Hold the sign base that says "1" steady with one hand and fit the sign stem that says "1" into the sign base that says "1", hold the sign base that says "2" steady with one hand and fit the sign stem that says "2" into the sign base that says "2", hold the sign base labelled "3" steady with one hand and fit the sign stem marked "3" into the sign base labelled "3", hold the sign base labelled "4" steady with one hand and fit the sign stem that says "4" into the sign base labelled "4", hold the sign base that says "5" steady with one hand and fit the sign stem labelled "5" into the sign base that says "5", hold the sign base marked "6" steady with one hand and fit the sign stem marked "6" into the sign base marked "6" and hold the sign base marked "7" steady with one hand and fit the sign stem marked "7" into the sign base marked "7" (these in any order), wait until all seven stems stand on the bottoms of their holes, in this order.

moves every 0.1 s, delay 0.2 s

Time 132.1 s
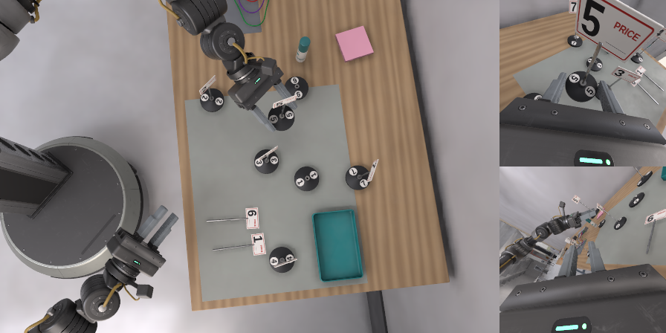C581 R459722262563501578557568454022e363713172 L522731313560558444432500427060e437666391

L543529490501496499500
L538528491500496499500e529514461
L528527493
L515524496
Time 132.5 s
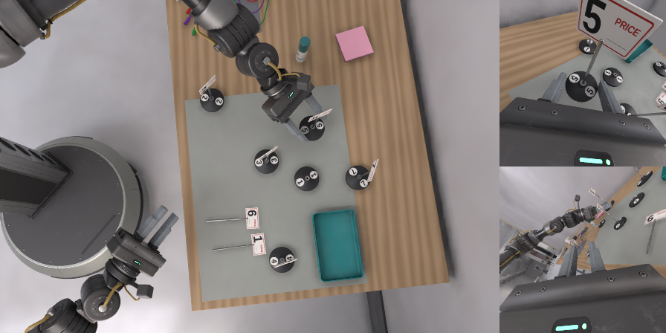C581 R459722262563501578557568454022e363713172 L540743310562558447435500424060e451671377

L505520499
L500512500
L499505499
hold
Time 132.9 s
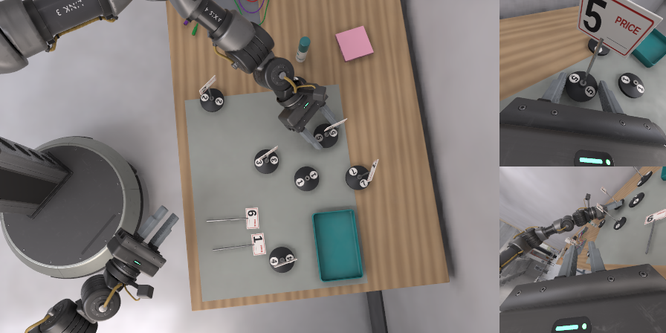C581 R459722261563500578557568454022e363713172 L548753308563557448437500422060e457676367

hold
hold
L500500500
R500500500
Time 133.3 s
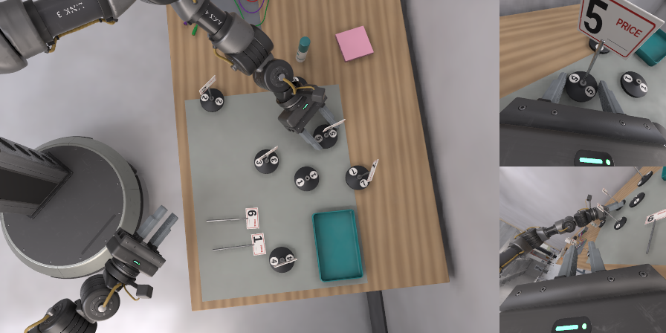C581 R459721262563500578557568454022e363713172 L548754308564557448437500422060e458677366

hold
hold
hold
hold
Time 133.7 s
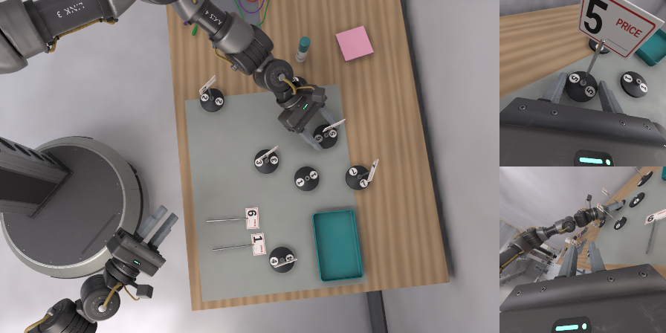C581 R459722262563500578557568454022e363713172 L548754308564557448437500422060e458677366

hold
hold
L500499500500500500516
L500500500
hold
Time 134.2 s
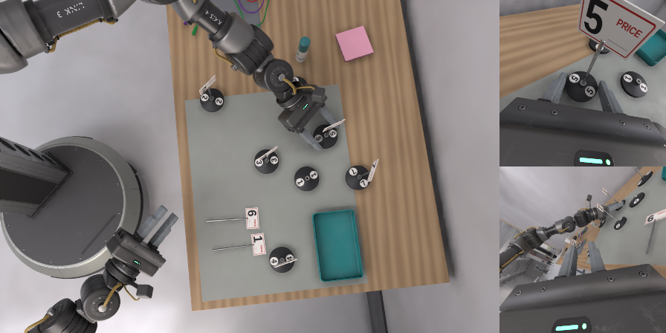C581 R459722262563500578557568454022e363713172 L548754308564557448437500422060e458677366

hold
hold
L497493502
L493483505
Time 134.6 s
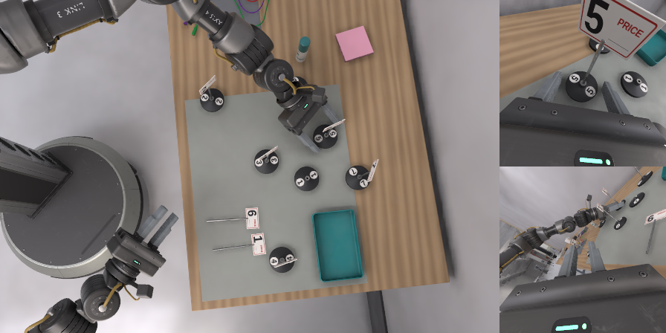C581 R459722262563500578557568454022e363713172 L548754308564557448437500422076e458677366

L491468507
L491455506
L495444503
L498441501
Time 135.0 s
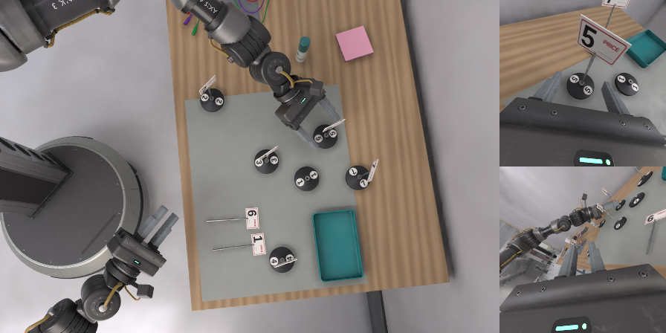C581 R459722262563500578557568454022e363713172 L546746310564557448437500422076e455674371

L495445495501499502500
L489454489502497505500
L481466481503494509500
L475482477504491513500
